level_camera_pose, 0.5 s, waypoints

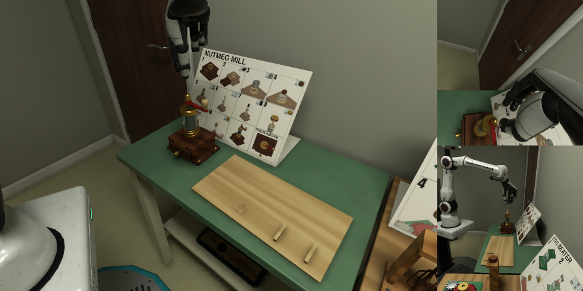R -101 225 640, 0 100 0, -24 0 97, 27, tips 21 43 177, 34 91 178, 9 90 178, -14 57 94, -30 55 85. Base. Camera 513, -1 61 79, 100 2 0
R475556410500600500476500597027t500500500i500500500m500500500r500500500l500500500 B500500500

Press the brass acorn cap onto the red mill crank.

done
